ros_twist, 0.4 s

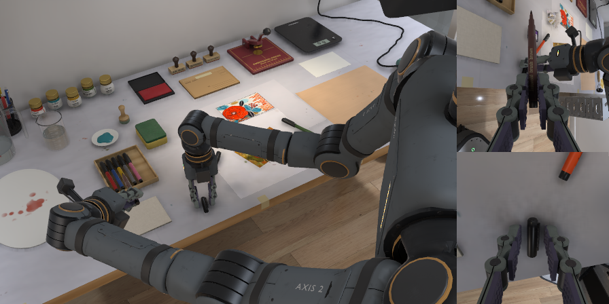R 529 -330 21, 0 1 -100, -88 -47 0, 26. L 611 -140 199, -4 -84 -55, -41 -48 77, 9. Camera 182 518 975, 23 -72 -66, -96 -27 -5

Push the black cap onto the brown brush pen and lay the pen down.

right_twist: {linear: {x: 0.000, y: 0.000, z: -0.003}, angular: {x: 0.00, y: 0.00, z: 0.00}}
right_gripper: {position: 0.026}
left_twist: {linear: {x: 0.000, y: 0.000, z: 0.000}, angular: {x: 0.00, y: 0.00, z: 0.00}}
left_gripper: {position: 0.000}
